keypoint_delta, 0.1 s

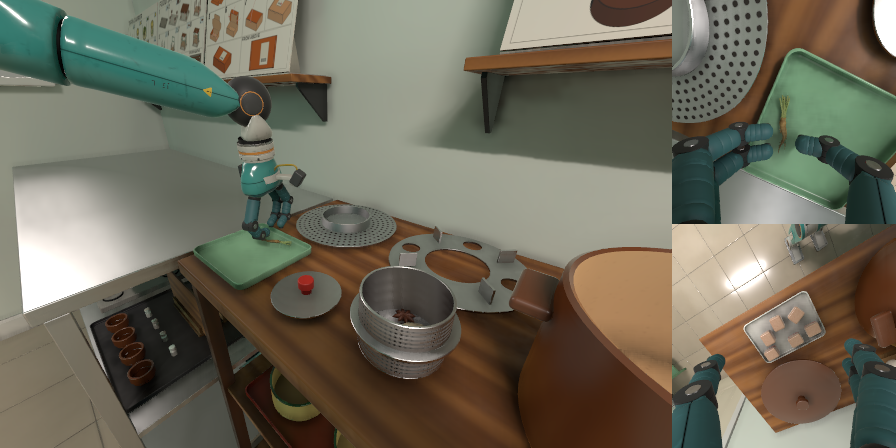R 467 69 -160, 0 100 0, -38 0 92, 126, tips 0 -75 146, 12 74 147, -12 74 147. L -128 238 473, 4 100 8, -33 9 -94, 21, tips 0 20 130, 12 -19 130, -12 -18 131. Base. Head 42 25. Camera 269, 0 42 91, 100 0 0

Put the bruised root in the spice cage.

R500500500i500500500m500500500 L504516498502500504498500496i500500500m500501500 B500500500
